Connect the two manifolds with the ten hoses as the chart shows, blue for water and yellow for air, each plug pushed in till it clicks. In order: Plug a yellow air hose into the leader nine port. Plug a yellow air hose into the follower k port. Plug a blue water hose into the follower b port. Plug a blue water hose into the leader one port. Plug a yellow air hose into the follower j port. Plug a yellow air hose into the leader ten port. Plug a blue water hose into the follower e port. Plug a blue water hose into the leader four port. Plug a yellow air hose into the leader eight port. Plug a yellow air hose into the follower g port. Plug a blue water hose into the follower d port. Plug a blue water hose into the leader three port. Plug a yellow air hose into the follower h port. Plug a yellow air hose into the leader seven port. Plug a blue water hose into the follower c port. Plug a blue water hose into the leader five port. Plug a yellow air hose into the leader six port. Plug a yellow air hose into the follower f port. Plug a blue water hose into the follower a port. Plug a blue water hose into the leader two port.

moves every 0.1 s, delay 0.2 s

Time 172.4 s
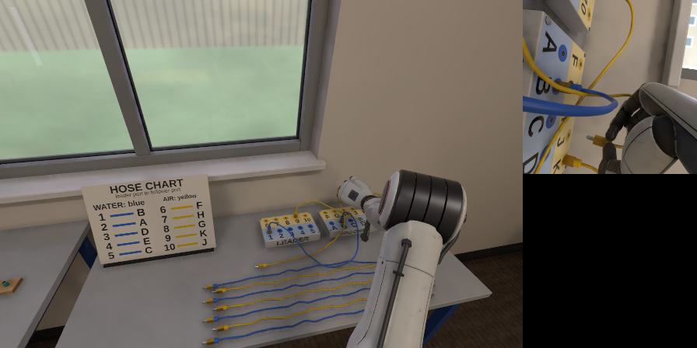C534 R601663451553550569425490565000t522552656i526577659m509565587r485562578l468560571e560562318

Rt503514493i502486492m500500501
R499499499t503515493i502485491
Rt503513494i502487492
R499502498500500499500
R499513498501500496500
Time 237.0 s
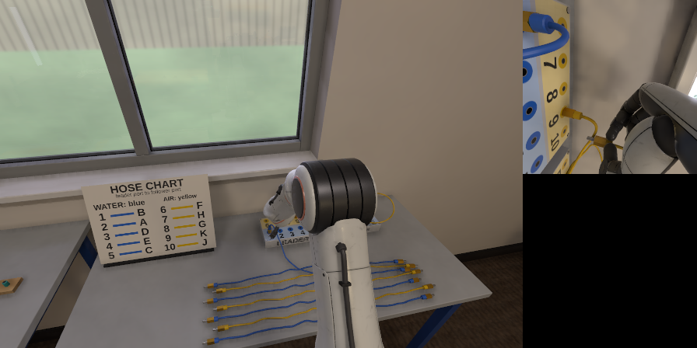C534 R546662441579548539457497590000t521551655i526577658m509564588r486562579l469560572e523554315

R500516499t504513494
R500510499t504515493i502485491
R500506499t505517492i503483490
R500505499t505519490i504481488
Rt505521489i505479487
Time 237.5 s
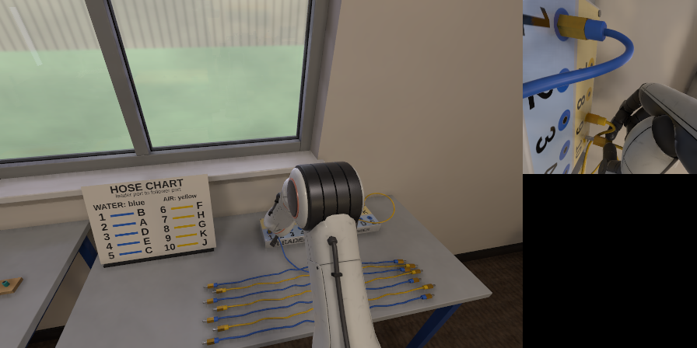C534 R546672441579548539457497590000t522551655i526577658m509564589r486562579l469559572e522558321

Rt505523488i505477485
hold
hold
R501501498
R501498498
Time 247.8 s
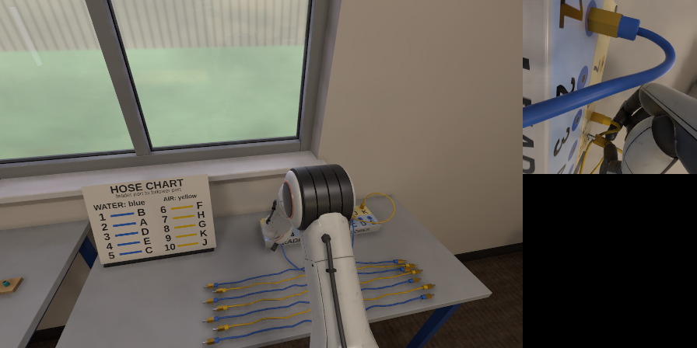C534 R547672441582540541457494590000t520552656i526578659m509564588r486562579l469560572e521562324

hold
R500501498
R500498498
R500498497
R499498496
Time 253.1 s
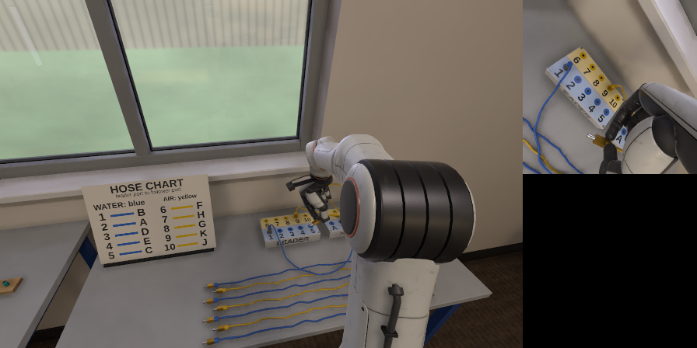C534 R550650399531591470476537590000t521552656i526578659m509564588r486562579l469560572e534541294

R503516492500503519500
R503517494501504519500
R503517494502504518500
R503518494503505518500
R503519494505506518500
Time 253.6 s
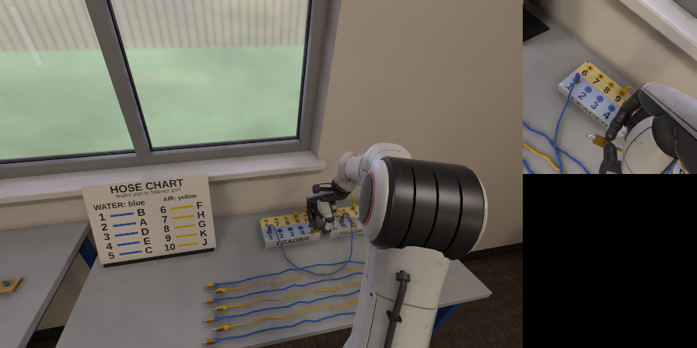C534 R549659396497595469469529591000t521552656i526578659m509564588r486562579l469560572e541543298

R503520494505507517500
R503521494505508516500
R502522494506509515500
R502524494507510515500
R502526494506510513500
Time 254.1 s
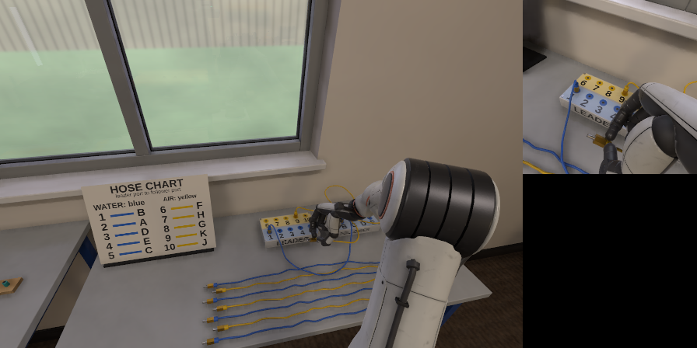C534 R548670394465591479473511596000t521552656i526578659m509564588r486562579l469560572e549547302

R502525495504508509500
R500522496502505505500
R500513497
hold
hold
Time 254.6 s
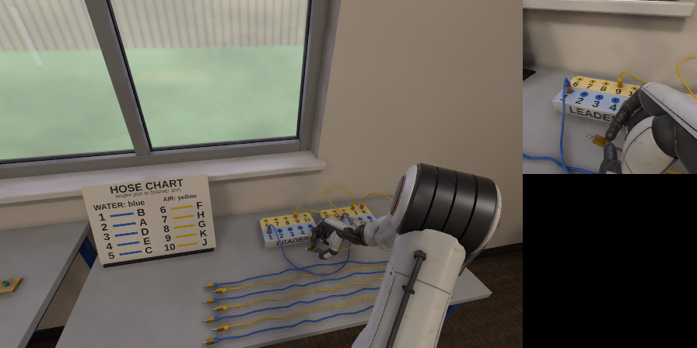C534 R547681393448585491484500599000t521552656i526578659m509564588r486562579l469560572e557552307

hold
hold
hold
R498499500
hold
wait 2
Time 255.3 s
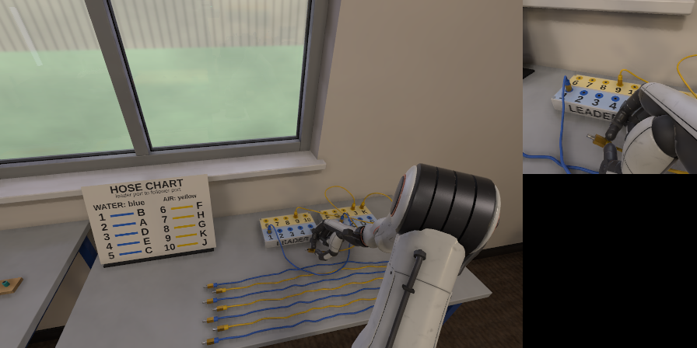C534 R547682393448585492485500599000t521552656i526578659m509564588r486562579l469560572e557552307

R500508499
R499517499
R499521499
R500519499
R500511499
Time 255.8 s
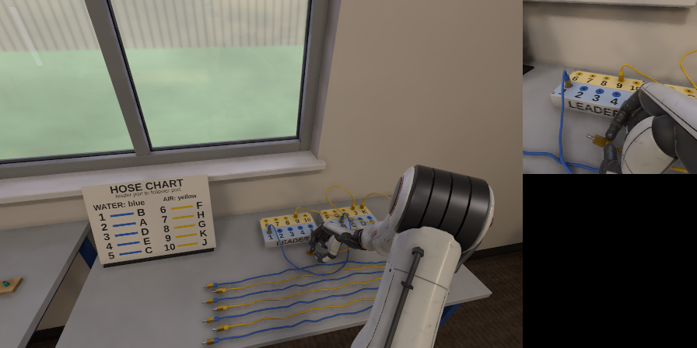C534 R547687393447585491484500599000t521552656i526578659m509564588r486562579l469560572e558554310

R500503499
hold
hold
Rt503513494i502487492
Rt499500500i500499500
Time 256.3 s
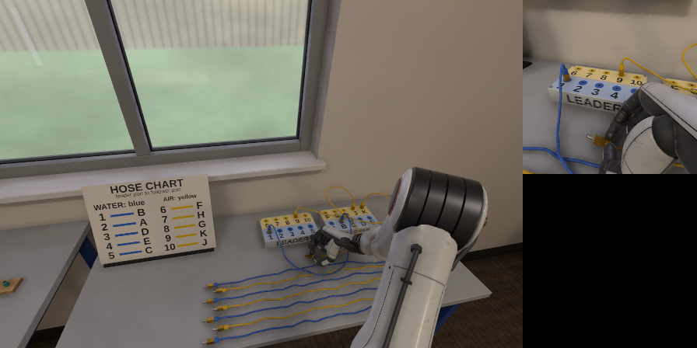C534 R547691393447585492485500599000t521551656i526578659m509564588r486562579l469560572e560557312

Rt500499500i500501500
Rt500498500i500502500
Rt500497500i500503500
Rt500497500i500503500
Rt501493499i499509498m500498506r500498505l501498505
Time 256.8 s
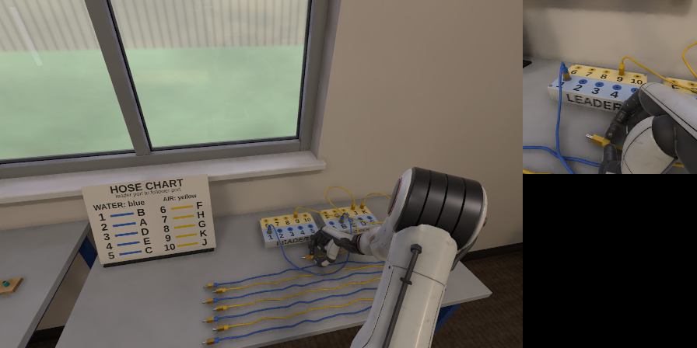C534 R547692393448585492484500599001t521550656i526579659m509564588r486562579l469560572e560557312

Rt502493499i498510498m500499508r500499506l500498504
Rt503497499i499507498m500499508r500498505l501497508
Ri500502499m500500509r500496506l501499505
Rt501502500m500499508r500497506l501500505
Ri500499500m500499506r500499507l501500502
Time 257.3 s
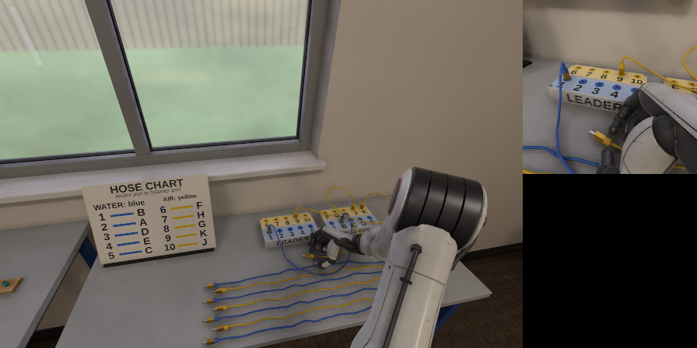C534 R547691393448585492484500599012t524543655i525590657m509563597r486560585l469556579e560557312

R502496500m500500503r500500503l500500502
R506489500r500500503l500500502
R510483501l500500502
R513480502
R513481501l501499501
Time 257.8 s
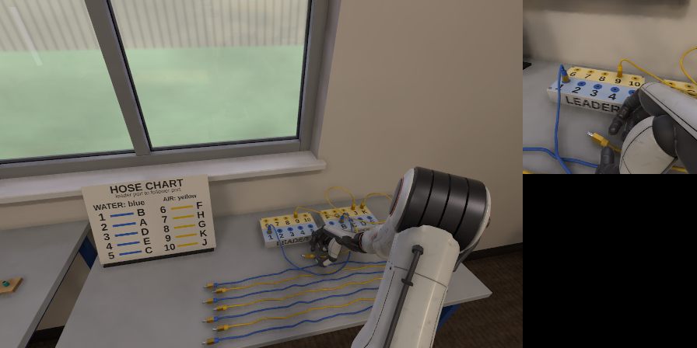C534 R549689393448585492485500599010t524544655i525589657m509562605r486557593l469556583e560556311

R513480501
R509484501
hold
hold
hold
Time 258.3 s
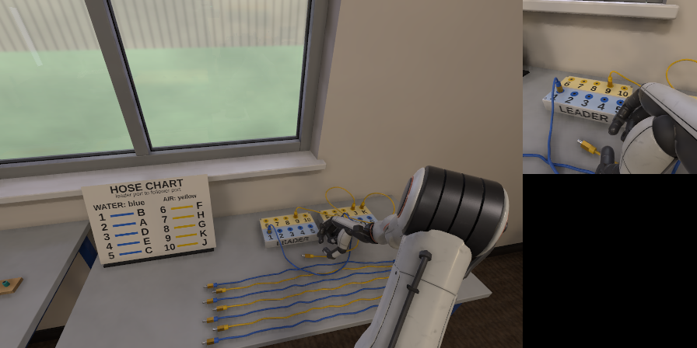C534 R555679394448585492485500599010t524545655i525589657m509562605r486557594l470556584e560553307

R500499499
R497503498500504500500
R490510496501511500500
R485516495501514500500
R485518495500514499500
R486517496500511499500
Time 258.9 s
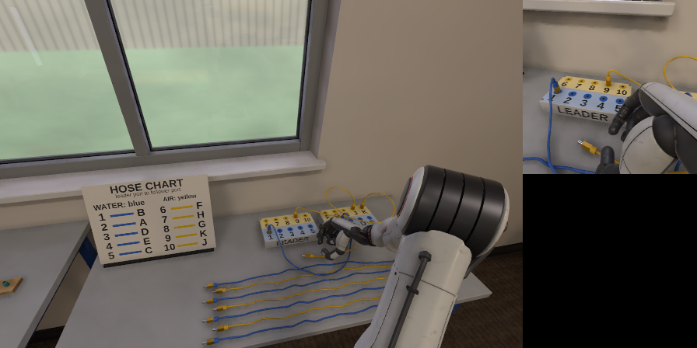C534 R553682394447585496492500600010t524545655i525589657m509562605r486557594l470556584e559552306

R489514497
R492512499500501500500
R495510500
R498506499
hold
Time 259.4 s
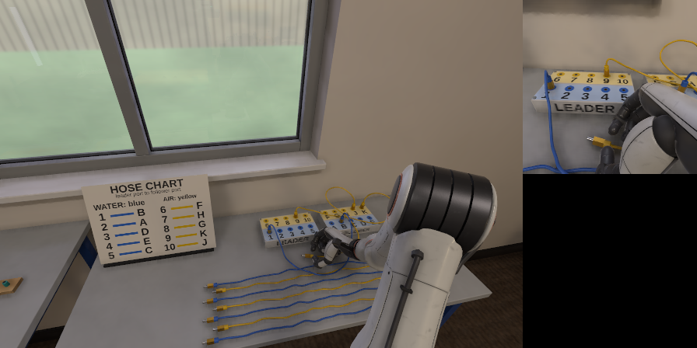C534 R547690393447585504507500600010t524545655i525589657m509562605r486557594l470556584e556552308

R500499499
hold
hold
Rt500505500i500494500
hold
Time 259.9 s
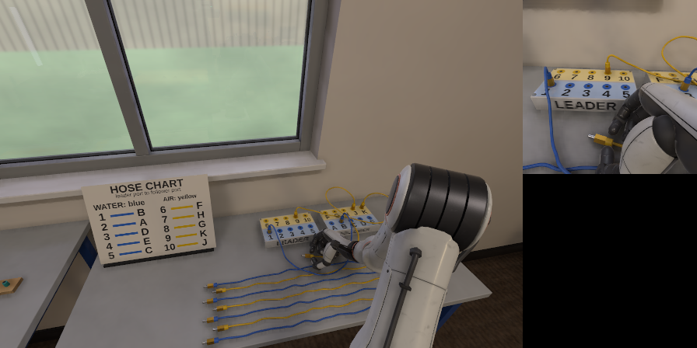C534 R546692393447585504507500600010t524545655i525589657m509562605r486557594l470556584e556553309

Ri500494500
Rt500503500i501494500
Ri501494500
Rt500503499i501494499
Rt500504499i500494499
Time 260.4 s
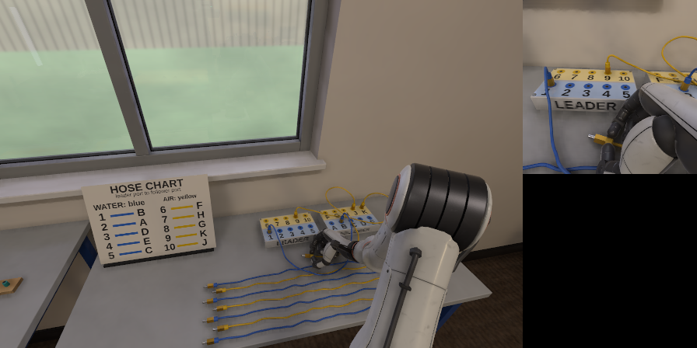C534 R546692393447585504507500600001t524550655i525582657m509562605r486557594l470556584e556553309

Rt501506497i501493496m500500499r500500498l500500499
Rt502513494i503486492m500500495r500500496l501500496
Rt503519490i504480488r500500496l501501496
R500498499t502515493i503484491m500500495r500500496l501501496
R500496499t502511495i502488493m500500496r500500496l501501496
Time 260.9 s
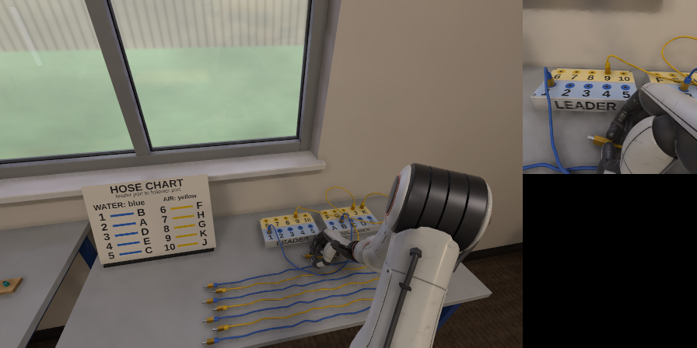C534 R546692393447585504507500600000t524551655i526579658m509562603r486557592l470556583e556553309

R499492500t502511495m500500496r500501496
R499489500m500500496r500501496l500501497
R500486499m500500496r500501496l500501497
R500482499m500500496r500501496l500501497
R500480500t502512494i501487493m500500496r499501496l500501497
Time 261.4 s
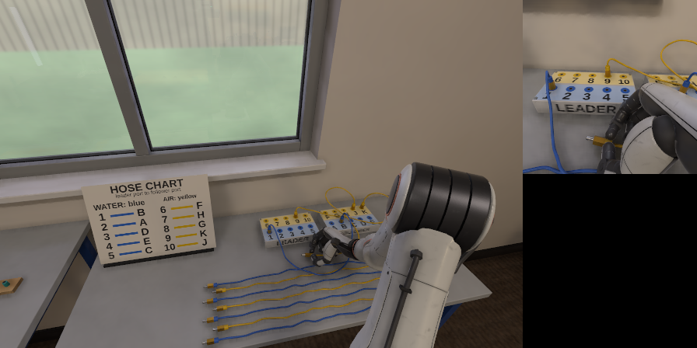C534 R546689393447585504507500600000t524551655i527578658m509562596r486557586l470557577e555552307

R500480500t502514493i502485491m500501497r499501497
R500485499t503517492i503483490m500502498r499502498l500501499
Rt503519490i504482488
Rt503518491i503482489m500501499r500502499l500501499
R500499500t502513493i500486491m500500498r500502498
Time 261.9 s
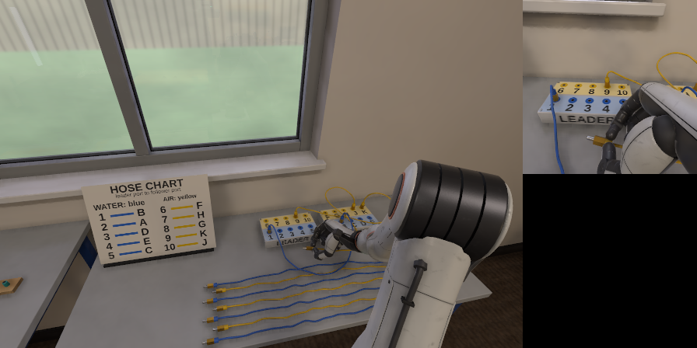C534 R546680393447585504507500600000t524551655i527578658m509563590r486559580l469559573e552547301

Rt503511495i503488494
hold
R500492500500500499500m500500501r500501500
R500479500500500498500
R499465499501499494500t502512494i501488492
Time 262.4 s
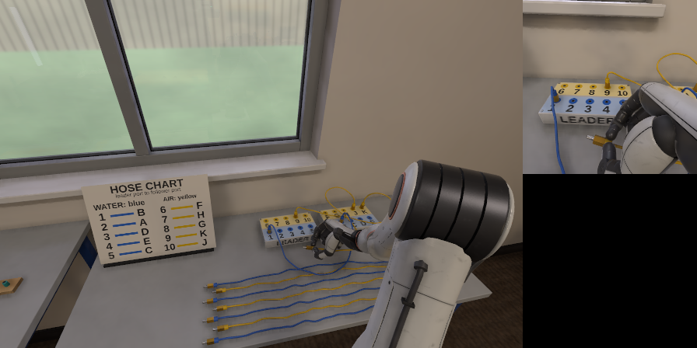C534 R546679393447585504507500600000t523552655i526578658m509564588r486561579l468560572e552547301

R499457499502497488500t503514493i502486491
R499455500502496483500t503517491i503484489
R499456500502495482500t503519490i503482488
R498459501502495482500t503521489i503480487
R499462502502496482500t504523487i505478485
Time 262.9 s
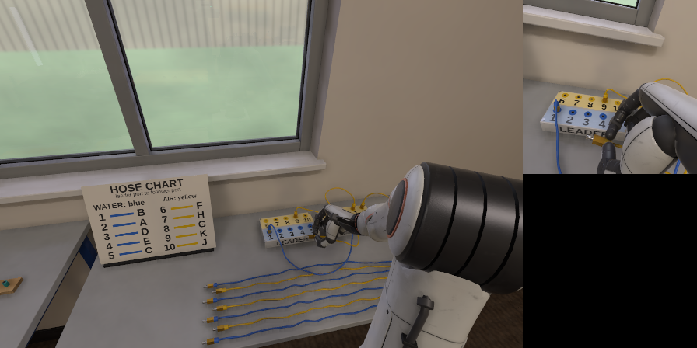C534 R547662393462592505504496600000t524552655i527578658m509564589r486562579l468560572e542539286

R499463503503496482500
R499465504503495482500
R498467507502495482500
R498469511502496482500
R498476516502496482500
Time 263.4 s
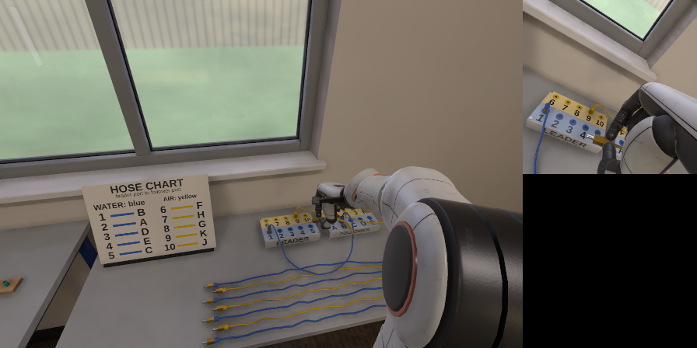C534 R548642395494599508494491599000t523552655i526578658m509564589r486562579l468560572e534535268

R498485522502496483500
R498493525502497484500
R497497526503497485500t503521489i504480487
R496500525503497485500t504523487i505478485
R496501524503497485500
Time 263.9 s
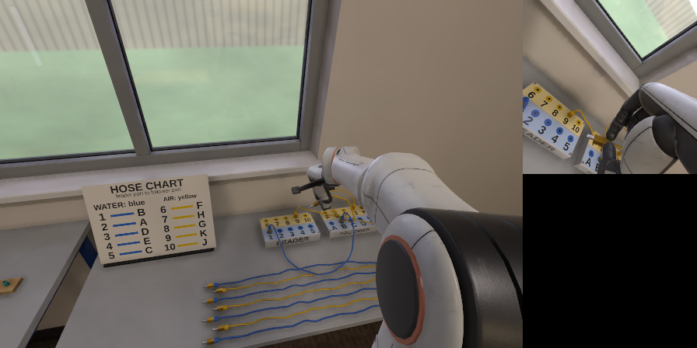C534 R549631405525596513485491598000t523552655i526578658m509564589r486562579l468560572e532536269

R497502524503496485500
R497504525503496485500
R497508525503497485500
R496512525503497484500
R496516526503496483500
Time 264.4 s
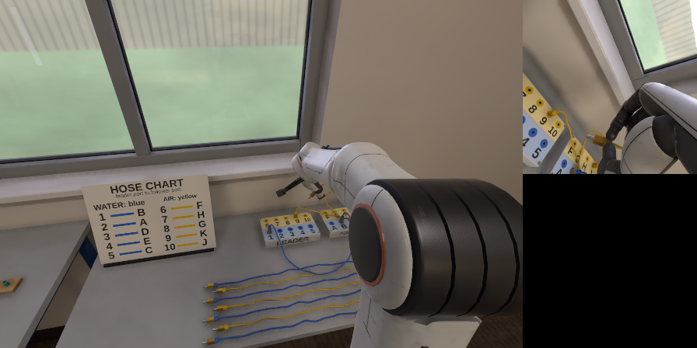C534 R548631420549585519476492597000t523552655i526578658m509564589r486562579l468560572e531537281

R497522525503496482500
R497528523503496482500
R497536520503496482500
R498539517504496483500
R499536510503496488500
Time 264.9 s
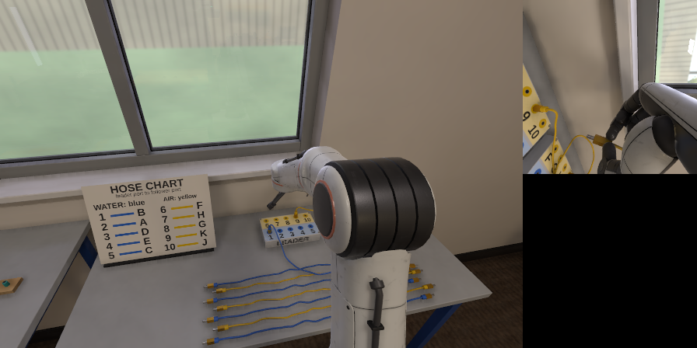C534 R547640434571565526469497595000t523552655i526578658m509564589r486562579l468560572e527544299

R500527504502498494500
R501514500501499497500
Rt503520489i504480487
Rt503518490i504482488
Rt502514493i503486491m500500499r499500499
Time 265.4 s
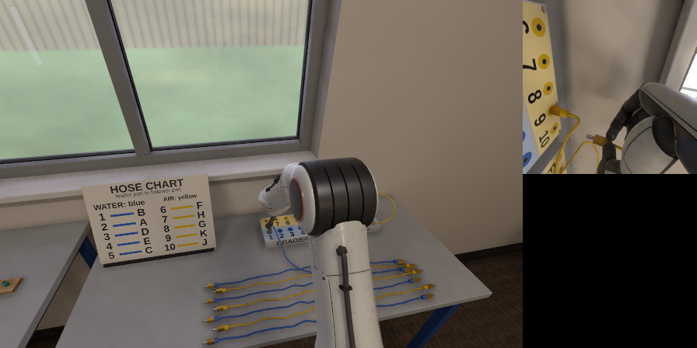C534 R546655440580551531465499594000t523552655i526578658m509564589r486562579l468560572e522552312

Rt502511495i502489493
hold
R502500499t501511494
R503500499
hold
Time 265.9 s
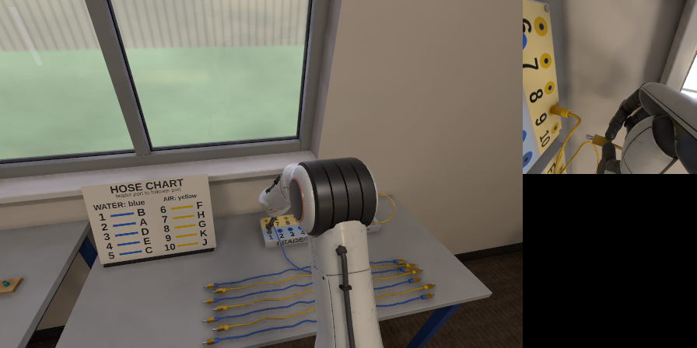C534 R546655440581550532464499593000t524551656i527578658m509564588r485561578l468560572e523552312

hold
R500500499
R501508499502500497500
R501516499505500494500
R500521500506500493500t502512494i502488493m500500501r500500501
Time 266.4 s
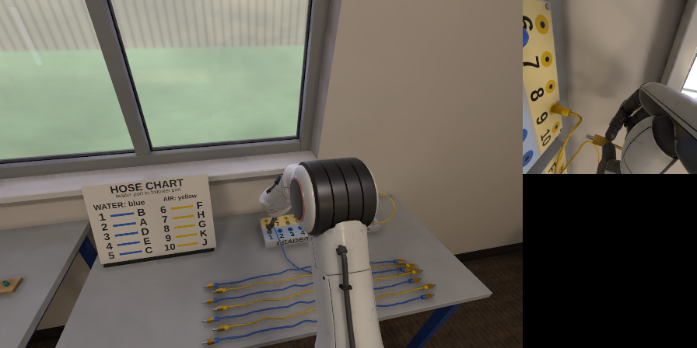C534 R547656441581549532464499593000t524551655i527578658m509564588r485561578l468560572e523552313

R500520500506500493500t502514493i502486491l501499501
R500521499504500495500t502517492i502484490
R501519499t502519490i502482488
R501515499t503521489i504480487
R501510499t503520489r500500499
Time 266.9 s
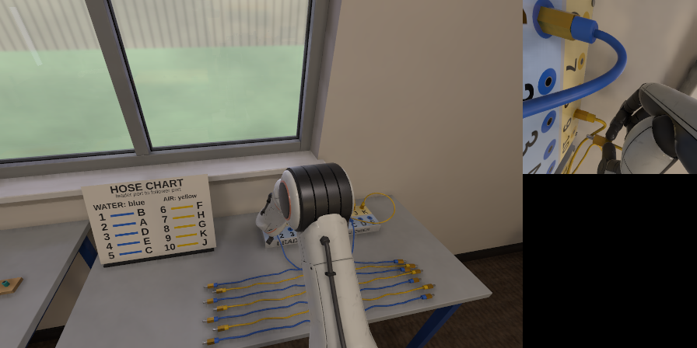C534 R547667441585538535464495593000t523551655i527578658m509564589r485561580l469559572e519560321

R500505499t502516492i501484490m500500499r500501498l500501499
Rt502511494i502488493
Rt503512494r500501499
hold
Rm500500501r500500501
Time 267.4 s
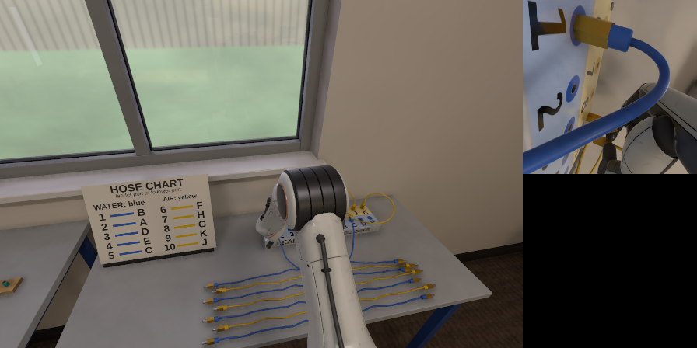C534 R547671441585538535464494593000t523551655i526578658m509564588r486562578l468560571e519563324

hold
R501499499500497500500
R501499498500492500500
R501499498500492500500
R501500498500495500500t503513494i503487493l501499501
Rt503512494i503488493
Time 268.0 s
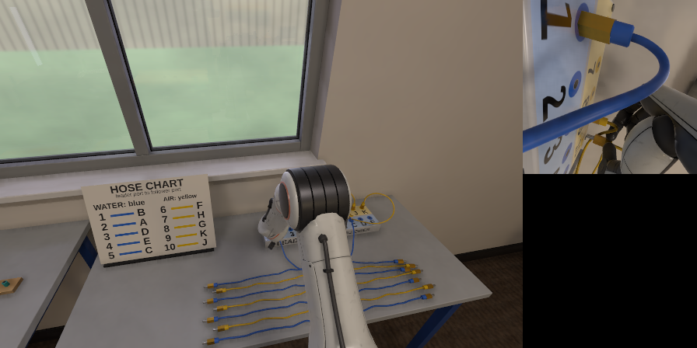C534 R547671441583538540459495591000t523551655i526578658m509564589r486562579l468560571e520561323

hold
Ri501488493
hold
hold
R500498499
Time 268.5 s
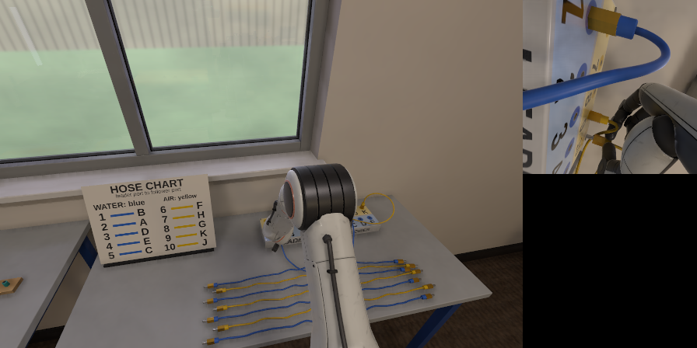C534 R547671441582538543455495589000t523551655i527578658m509564589r486562580l468559572e521561323

hold
hold
R500499500
hold
hold
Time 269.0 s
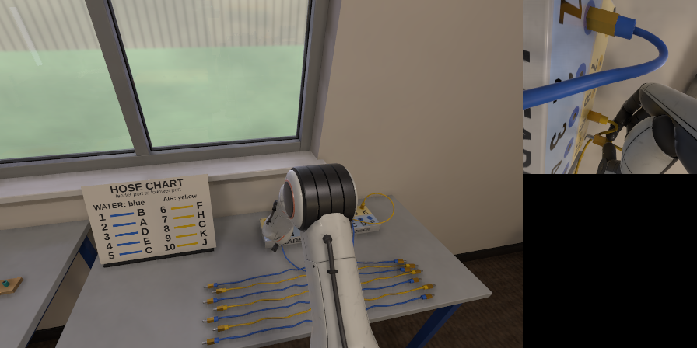C534 R547671441582538543455495589000t523551655i526577658m509564589r486562580l468559572e521561323

R500500499502500497500
R500501500503500495500
R500502500502500496500t503513494i503487493
hold
R500501499t502512494i502488493
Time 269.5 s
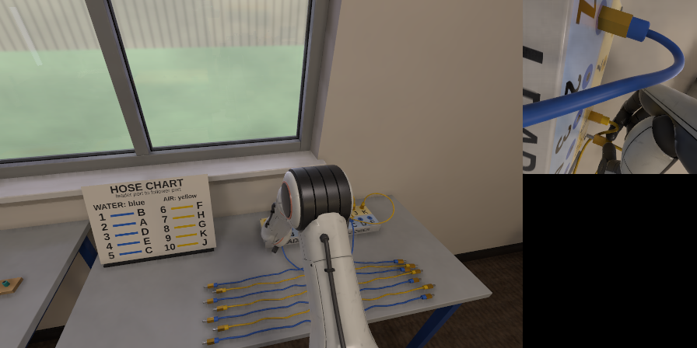C534 R547671441583533544455495589000t523551655i526577658m509564589r486562580l468559572e521562324

R500502499
R501503499
R501503499
hold
Rt503514493i503486492
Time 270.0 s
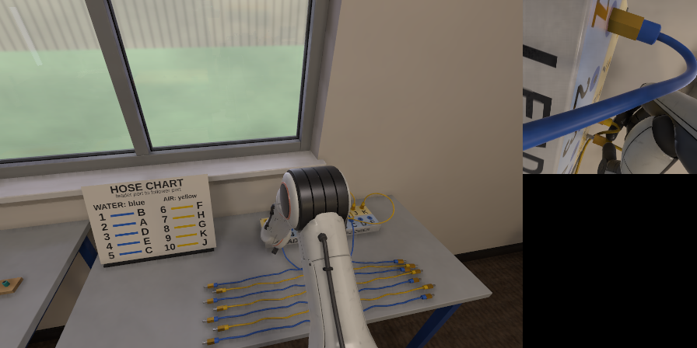C534 R547672441584532544455494589000t523551655i526577658m509564589r486562580l468559572e520563325

Rt503517492i503484490
Rt504519491i504482489
R501503498t504520489i503480487
Rt504522488i502478485
Rt505524487i505477484
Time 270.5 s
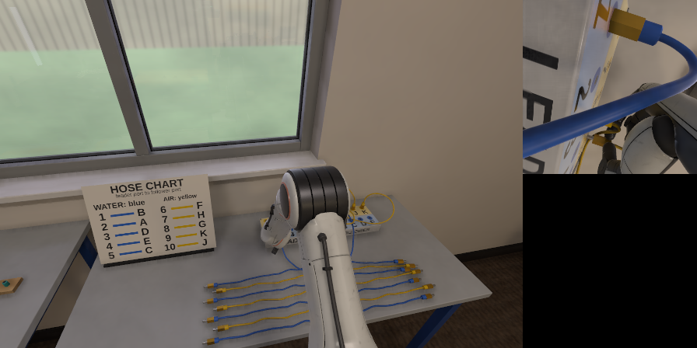C534 R547672441584533544455494589000t522552655i526578659m509564589r486562580l468559572e520564325

hold
hold
hold
hold
hold
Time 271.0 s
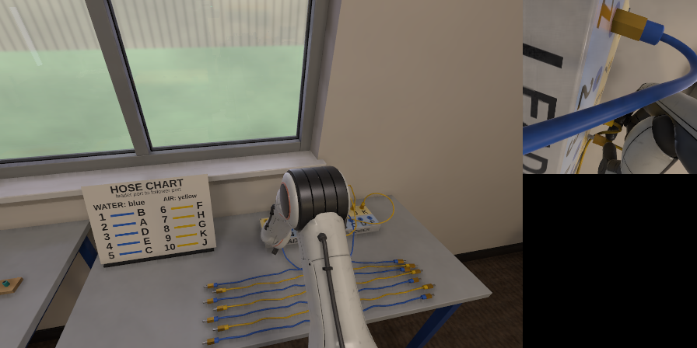C534 R547672441584533544455495589000t523552655i526578659m509564589r486562580l468559572e520564326

hold
hold
hold
hold
hold
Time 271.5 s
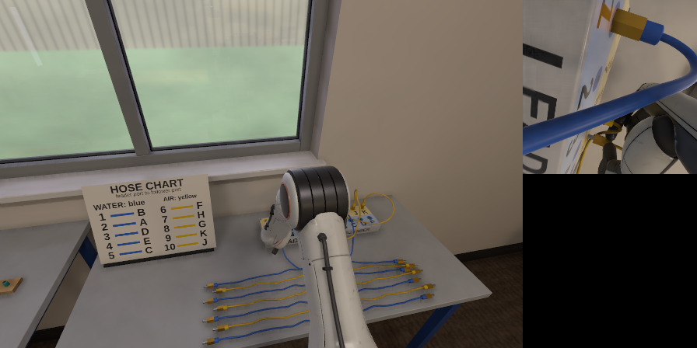C534 R547672441584533544455495589000t523552655i526578659m509564589r486562580l468559572e520564326

R500501499
R499502499500500502500
R499504498499500503500
R500505498498500504500
R500507498498499504500
R500508497498499504500
R500508496497500505500
